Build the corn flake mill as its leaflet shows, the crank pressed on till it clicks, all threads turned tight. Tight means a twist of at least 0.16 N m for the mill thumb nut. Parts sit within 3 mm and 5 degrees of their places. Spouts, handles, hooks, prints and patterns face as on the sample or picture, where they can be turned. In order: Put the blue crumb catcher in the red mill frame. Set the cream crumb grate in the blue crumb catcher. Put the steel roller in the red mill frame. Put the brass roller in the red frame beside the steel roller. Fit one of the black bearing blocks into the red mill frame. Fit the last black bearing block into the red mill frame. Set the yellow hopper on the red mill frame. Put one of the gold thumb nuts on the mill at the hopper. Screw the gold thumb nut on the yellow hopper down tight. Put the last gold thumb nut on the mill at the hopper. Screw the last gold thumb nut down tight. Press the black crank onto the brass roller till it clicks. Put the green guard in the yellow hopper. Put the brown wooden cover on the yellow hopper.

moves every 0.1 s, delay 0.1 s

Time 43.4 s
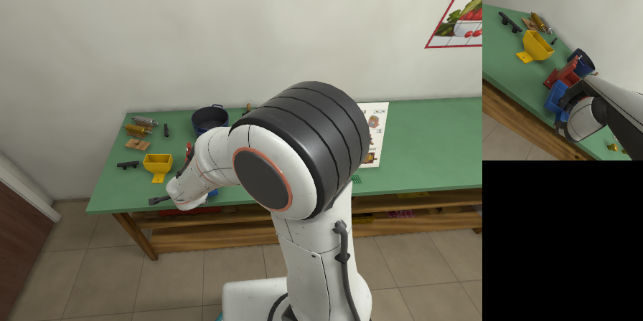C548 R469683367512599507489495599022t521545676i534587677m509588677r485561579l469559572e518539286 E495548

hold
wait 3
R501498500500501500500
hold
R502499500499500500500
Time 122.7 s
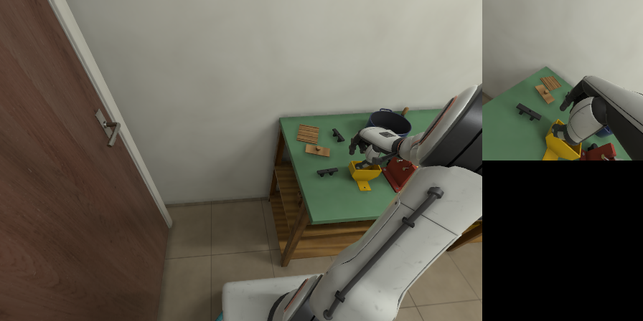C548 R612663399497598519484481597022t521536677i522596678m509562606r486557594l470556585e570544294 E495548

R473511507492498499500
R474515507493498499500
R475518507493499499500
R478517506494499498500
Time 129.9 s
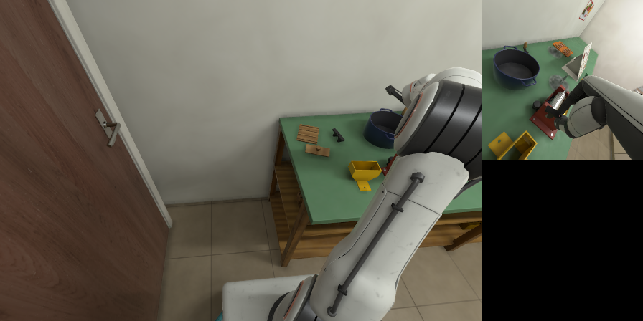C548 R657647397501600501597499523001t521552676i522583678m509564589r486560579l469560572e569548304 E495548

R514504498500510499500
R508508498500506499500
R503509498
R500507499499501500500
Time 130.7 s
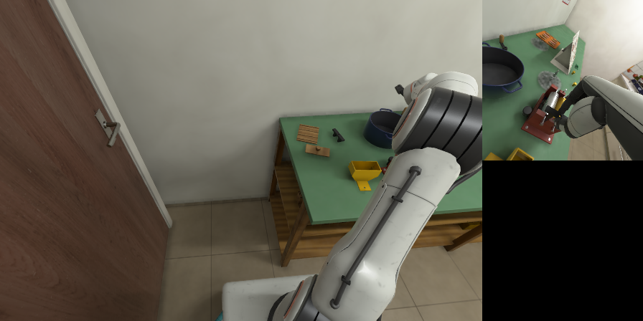C548 R664651397501600500600499506001t521552676i522583678m509564589r486560579l469560572e574554310 E495548

hold
hold
R499499499501500500500
hold
R499500498502500500500
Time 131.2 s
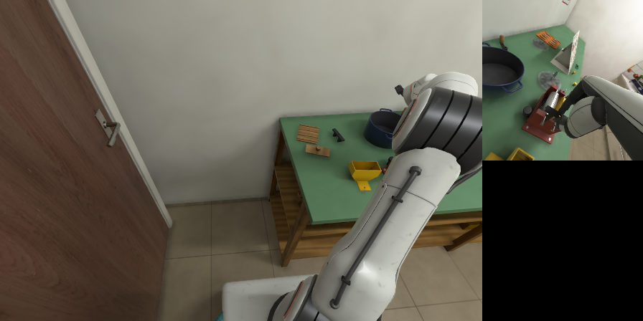C548 R664651397501600500600499506001t521552676i522583678m509564589r486560579l469560572e573553309 E495548

R499501499
R499502499
R499503499
R499504499
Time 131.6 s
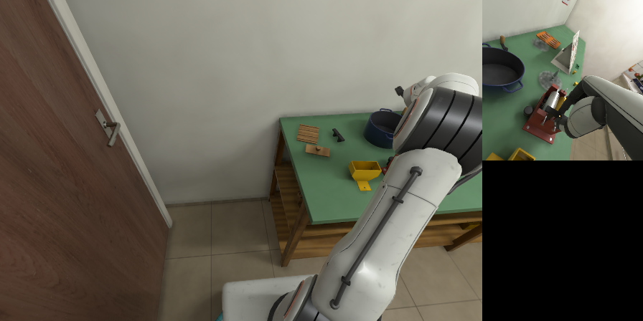C548 R664652397501600502600499506001t521552676i522583678m509564589r486560579l469560572e573553309 E495548

R499504499
R499504499
R499504499
R499504499t503516495r499501500
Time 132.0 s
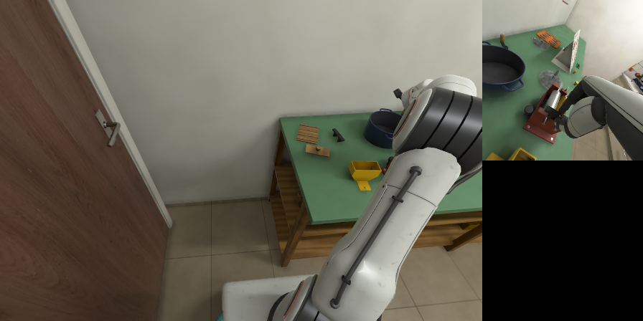C548 R664655397501600502600499507001t521552676i522583678m509564589r486560579l469560572e574554310 E495548

R499504499
R499504499
R500504499
R500503499
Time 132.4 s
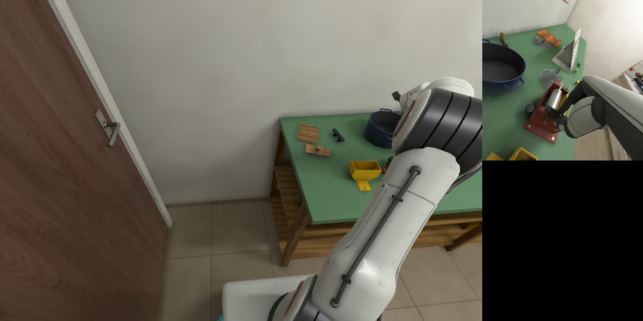C548 R664657397501600502600499506001t522552676i522583678m509564589r485561579l469560572e574554310 E495548

R499503499
R499504499
R499504499
R499502499
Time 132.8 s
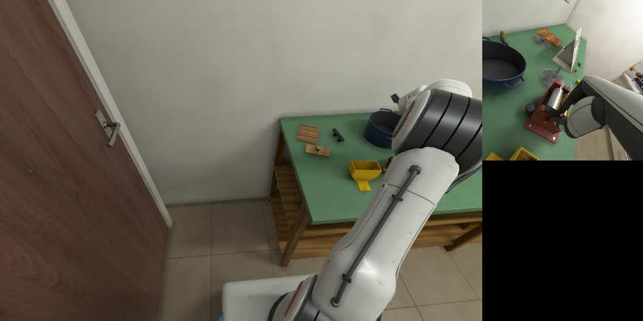C548 R664659397501600502600499507001t522552676i522583678m509564589r485561579l469560572e575555311 E495548

R499500499
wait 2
Rt501508498i501492498
R499498499t500499500i500499500
Ri500501500
R499497499t500498500i500501500
Rt500499500i500502500
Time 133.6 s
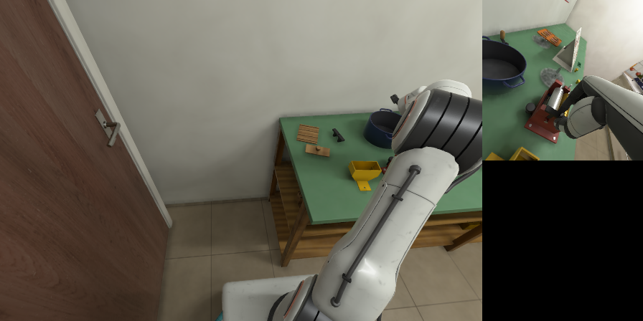C548 R664659397501600502600499506003t521550677i522585678m509564589r485561579l469560572e575555311 E495548

Rt500498500i499503500
Rt500491500i499509500m500497504r500497504l501498504
Rt500487500i499511500m500499505r501496505l500499505
Rm499498510r500499507l500498504
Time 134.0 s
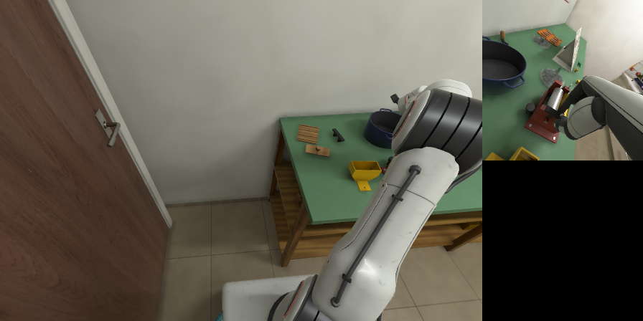C548 R664659397501600502600499506011t521544677i522591678m510563591r485559582l469559574e575555311 E495548

Rm499500507r500499505l501497505
Rl502497505
R500498499m500500503r500500503l501500503
R500496499m500500503r500500503l501500502
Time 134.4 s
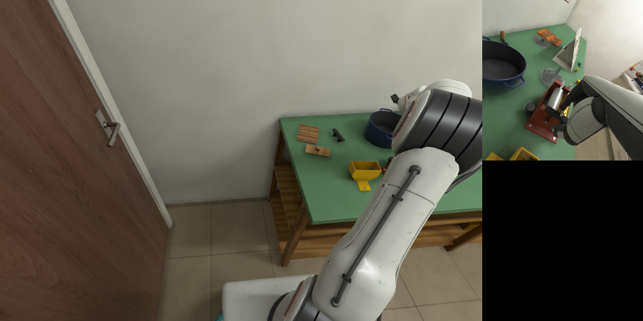C548 R664659397501600502600499506023t521536677i521598678m509562599r486557588l470555581e575555311 E495548

R499491499m500500503r500500503l500500503
R498484499m500500503r500500503
R498480503m500500503r500500503l500500502
R496481510500499500500m500500503
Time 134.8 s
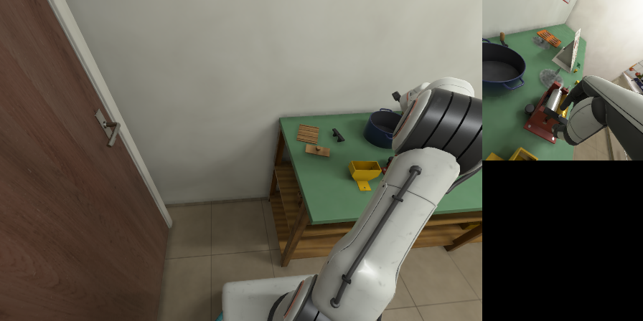C548 R664656397501600502600499506023t521536677i521598678m509561602r486557592l469556583e574554310 E495548

R494488520500498500500l501500501
R491497531500498500500
R487506539500497500500m500501501
R484512544500497500500
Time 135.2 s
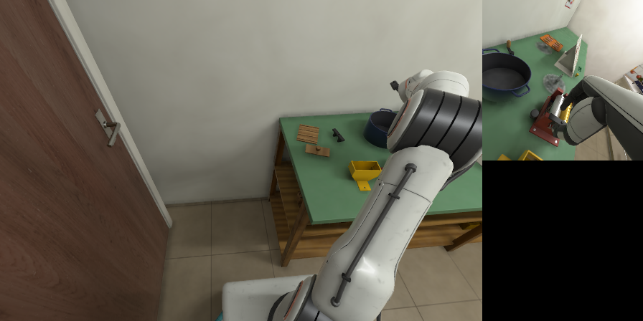C548 R661651406501600502600499509022t521536677i521598678m509561605r486557594l470555585e574557314 E495548

R482514546500497500500
R481515545500497500500
R479515542501497499500
R475515542501496499500
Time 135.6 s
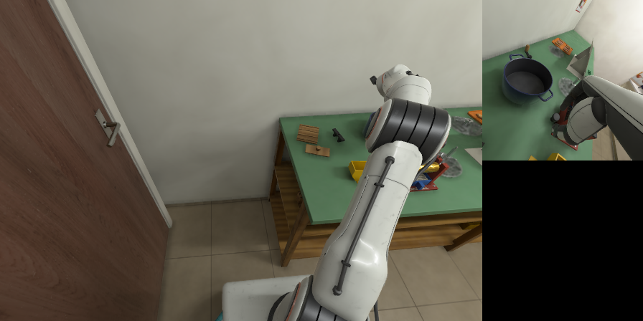C548 R654657425500600501599499513023t521536677i521598678m509562605r486557594l470555585e574569326 E495548

R472515539501496500500
R470516537501496500500
R467516534501496500500
R464517532501496500500
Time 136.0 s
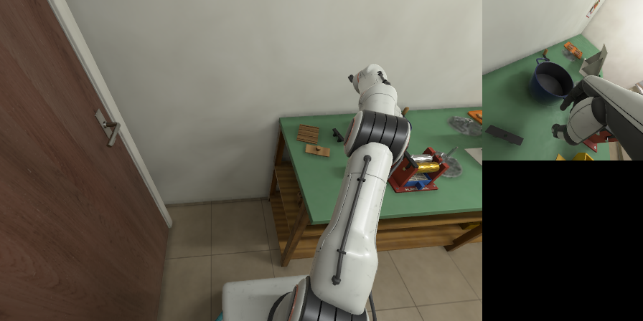C548 R642664443501600501598499518023t521536677i521598678m509562605r486557594l470555585e571582337 E495548

R464517528500496500500
R467516524500497500500
R474512518501497500500
R482507511
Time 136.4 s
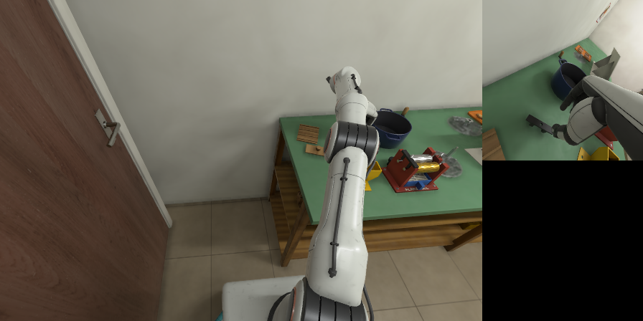C548 R627672455501600500597499524023t521536677i521598678m509562605r486557594l470555585e566595344 E495548

R491502505
R497500501
R499500500
hold
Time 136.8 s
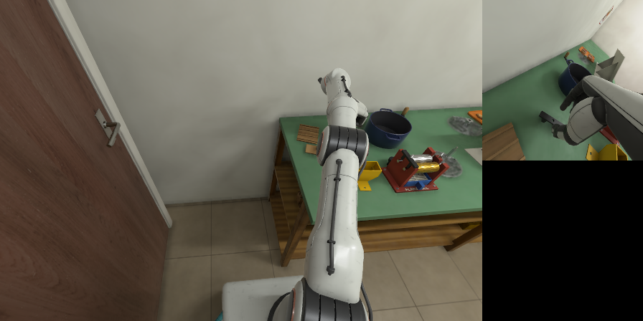C548 R622675459501600501597499525023t521536677i521598678m509562605r486557594l470555585e564598346 E495548

hold
hold
hold
R500500498
R499503498
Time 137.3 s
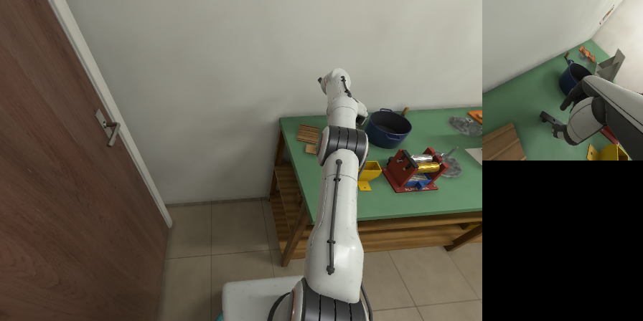C548 R622675459501600501597499525023t521536677i521598678m509562605r486557594l470555585e564598346 E495548

R499506498500499500500
R499510499
R500512499
R500513499500500501500
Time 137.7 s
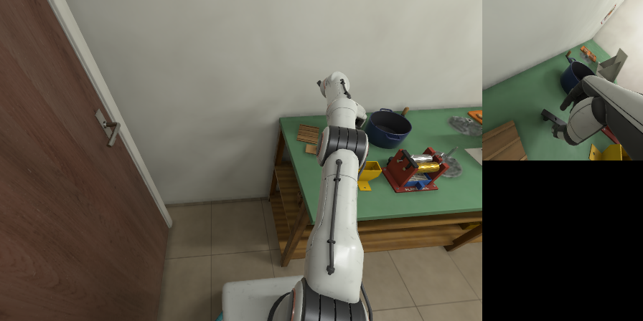C548 R622679459500600501597499526023t521536677i521598678m509562605r486557594l470555585e564599346 E495548

R500512498
R500510498500500500500t500503500i500496500
R499507499t500505500i500494500
R499503499t500505500i500494500
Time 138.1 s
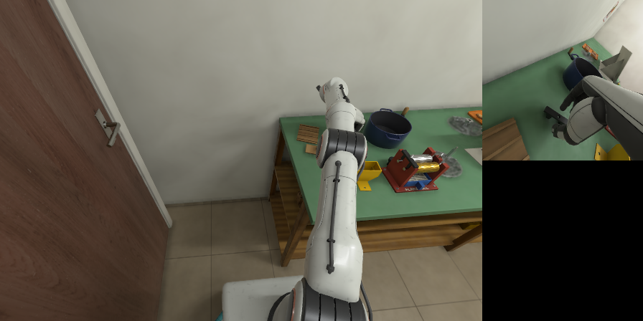C548 R622684459500600500597500526019t521538677i522595678m509562605r486557594l470555585e564602346 E495548

R499500499t500505500i500494500
R500499499t500505500i500494500
Rt500504500i501494500
Rt500504500i501494500
